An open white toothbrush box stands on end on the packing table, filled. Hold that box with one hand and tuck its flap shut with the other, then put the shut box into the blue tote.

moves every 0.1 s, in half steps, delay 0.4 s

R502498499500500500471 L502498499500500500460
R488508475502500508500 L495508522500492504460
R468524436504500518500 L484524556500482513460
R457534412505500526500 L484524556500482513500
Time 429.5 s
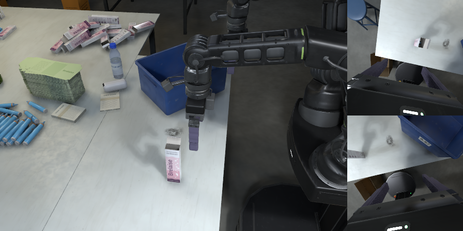C542 R552655496500600500519500598110e636581507 L512655403500600500519500598110e594582385

R454536406506500528500 L492510526501492506460
R454534405505500529500 L500500504501498502460
R453534403505500529500 L502498499501500502460
R454534405505500531500 L504498498500502500460
R454534405505498531500 L502498499500500500460
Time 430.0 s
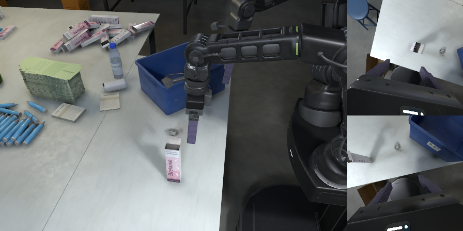C542 R544661482486599503520500598082e634580506 L509659412494600499509502600093e594582389

R452532406505498529500 L502498499500500500460
R452532406505500529500 L502498499500500500460
R454532405505500531500 L502498499500500500460
R454532405505498531500 L503498501500500500465
R454534406505498531500
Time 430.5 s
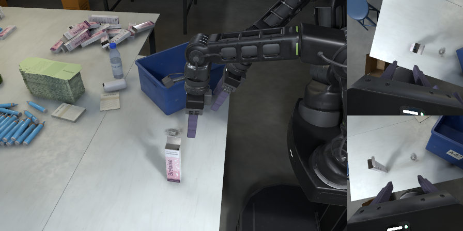C542 R531671456461592509520499598081e624580499 L509659412493600499509502600048e594582390

R456538410504500531500
R462552427504500533500
R469570453506498532500
R478580477506498532500
R488586492505498531500 L503500501
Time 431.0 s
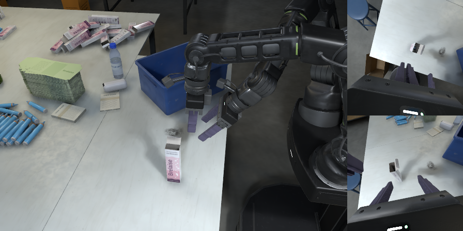C542 R518681430438578513520499598081e608584480 L509659412493600499509502600003e594582390

R496564500502498523500
R499528503 L503498501
R501502502500500504500
hold
hold
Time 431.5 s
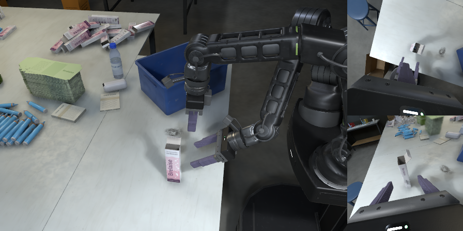C542 R512702421420557516520499598081e598596455 L509659412493600499509502600000e594582390

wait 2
R502498504 L503498503
L505496502
R502498504
L503498501
hold
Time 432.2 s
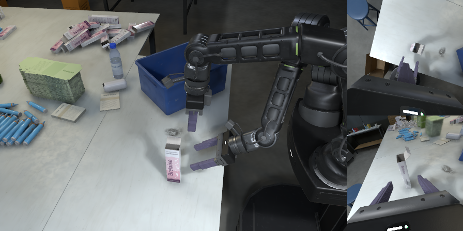C542 R511703421418554516520500598081e597599452 L509659412493600499509502600000e594582390

R496502502500500500494 L498502510501502502500
R477520506499500498500 L487518543502504510500
R453538513499502498500 L476532577503506516500
R445546514498502496500 L470538591503508521500
R446544512498500496494 L470538591505508520500
R450538512499500498500 L471536590505506520500
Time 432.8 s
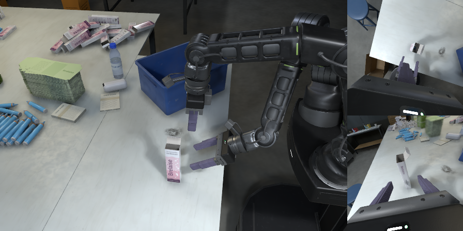C542 R511703421418554516520500598081e597599452 L508659413493600499509501600000e594582390

R457534511499500498494 L471538584506506522500
R464526508 L471546562505508520500
R474518505500500500494 L477546535504506514500
R487508501 L486528513502502508500
L497508503
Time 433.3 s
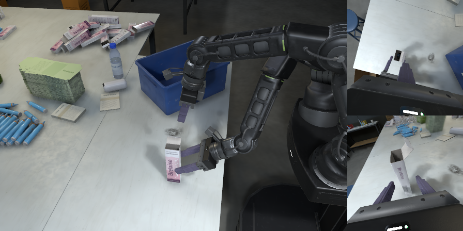C542 R496715425420557518521500598070e587609450 L500669436476597503516500599000e592584400

R503498501
R503498501500500500494
hold
R501498502500500500494
hold
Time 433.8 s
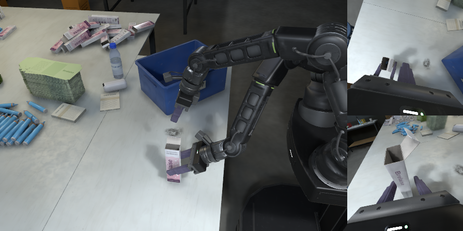C542 R490720426420557518522500598058e583615450 L495679445467594506519500598000e590587406

R503498501498500501494
hold
R502498499500500500494
hold
R503498501500500500494
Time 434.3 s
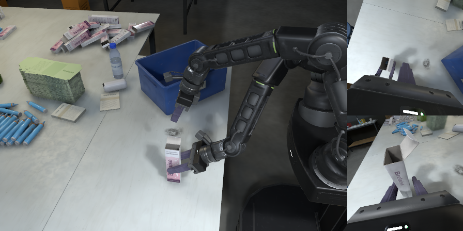C542 R490720426420558518522500598046e583615450 L495679445466594506519500598000e590587406

hold
R503498501500500500494
hold
R500498500501500502494
hold
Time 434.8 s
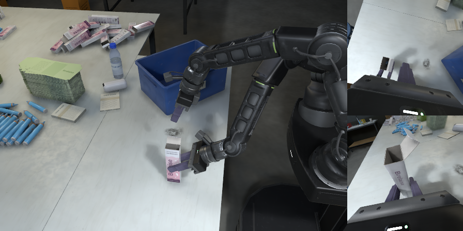C542 R490720426420558518522500598028e583615450 L495679445466594506519500598000e590587406

hold
L501504497
L500530485
L495554471e486508502
L494546463e485506496
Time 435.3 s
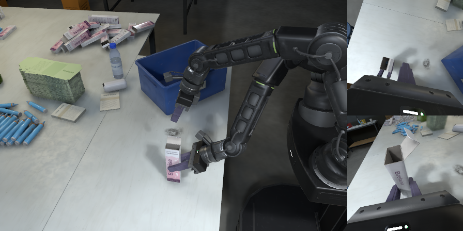C542 R490720426420557518522500598027e583615450 L495679445466594506519500598000e590587406

L494526459e489502485
L493506461e493498481
L493494466e496496482
L495496465500500500500e495498485
R503498503498500501500 L495500471
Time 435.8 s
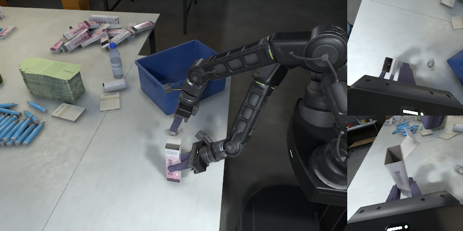C542 R490720426420557518522500598026e583615450 L493687439467594506519500598000e588588406

L496504478
L499508483
L499510489
L501510493
L501508497
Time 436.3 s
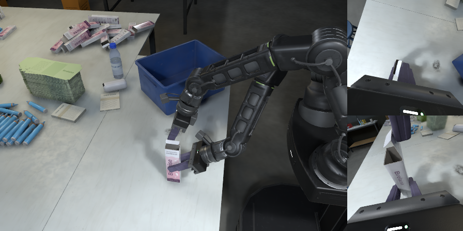C542 R490720426420557518521500598026e583615450 L491688430467594507520500598000e587587401

L503502501
hold
hold
L515456491499500498500
L533420476498500496540
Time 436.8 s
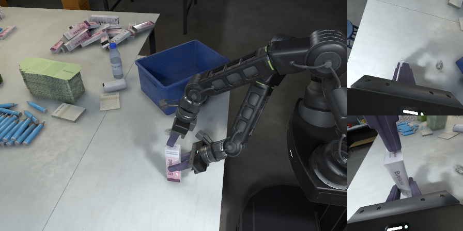C542 R490720426420557517521500598026e583615450 L491691427466594507520500598000e585587400

R503498501 L547426449499500494540
L556450426498500492540
L560464415497500488540
L563470413497500488540
L565474412497498488540
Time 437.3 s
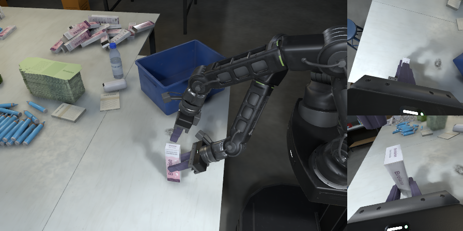C542 R490720426420557517521500598026e583615450 L495680423468594507520500598000e590584395

R503492501 L567478412496498486540
R503462501500498500500 L567482412496500486540
R501428502500496500500 L569486411496500486540
R502410499500494500500 L570486413496500486540
R502404499500492500500 L571486412496500486540
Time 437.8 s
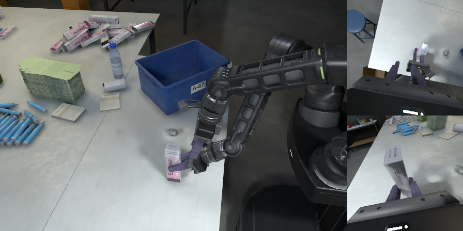C542 R490720426420557517521500598026e583615450 L510672401476597506520499598038e603580373

R502400499500492500500 L570488413496500486536e543540423
R500398500500492500500 L566490419496500486500e542534443
R500398500500490500500 L542492452e527514477
R500398500500490500500 L517496483
R501398502500490500500
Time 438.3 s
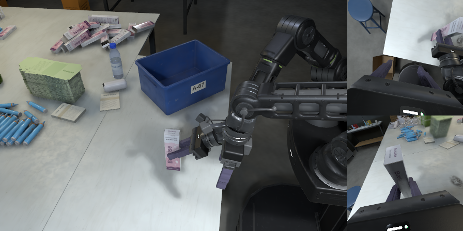C542 R490698425419557513516500599026e589603457 L530668374488599503520499598087e616586347

R502406499500492500500
R502442499500496500500
R503480501 L503498501
R501496502
hold
